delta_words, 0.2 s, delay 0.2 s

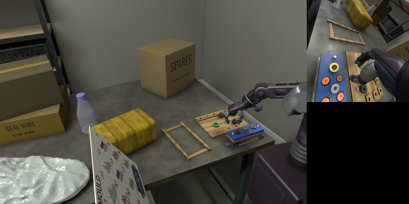R 345 661 857, 1 100 0, -94 1 34, 34, tips 12 16 104, 20 63 105, 5 62 105, -8 34 55, -18 33 50. Base. Camera 741, -4 52 85, 100 7 0

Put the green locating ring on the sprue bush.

R left 53 down 33 away 61 ccw 9 open 10t501495500i500505500m500505500r500500500l500500500 B500500500
